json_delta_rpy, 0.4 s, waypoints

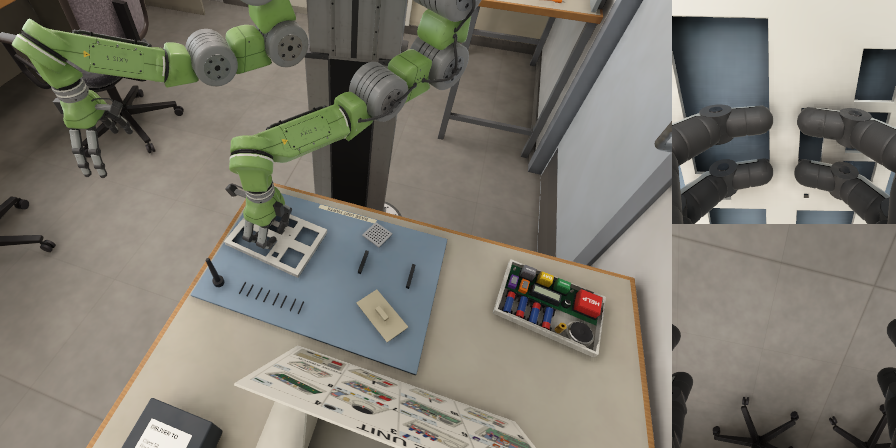R 335 -522 946, 0 0 -100, 99 11 0, 126, tips 18 -74 147, 18 74 147, -18 74 147, -18 -74 147. L 419 -118 816, 0 0 -100, -96 28 0, 13, tips 18 15 130, 18 -14 130, -18 -14 130, -18 15 130. Base. Camera 922 140 1579, -59 -12 -80, -19 98 0

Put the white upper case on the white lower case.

{"right": {"position": {"x": 0.0, "y": 0.2, "z": 0.2}, "rotation": {"roll": -0.1, "pitch": 0.0, "yaw": 0.0}, "middle": {"middle_x": 0.0, "middle_y": -0.1, "middle_z": 0.0}}, "left": {"position": {"x": 2.8, "y": 11.5, "z": 20.6}, "grip": 0.00, "thumb": {"thumb_x": 0.0, "thumb_y": -2.9, "thumb_z": -1.4}, "index": {"index_x": 0.0, "index_y": 4.8, "index_z": -2.4}, "middle": {"middle_x": 0.0, "middle_y": 4.8, "middle_z": -2.5}, "ring": {"ring_x": 0.0, "ring_y": -6.6, "ring_z": -3.0}}, "base": {"forward": 0.0, "left": -0.1, "turn_left": 0.0}}
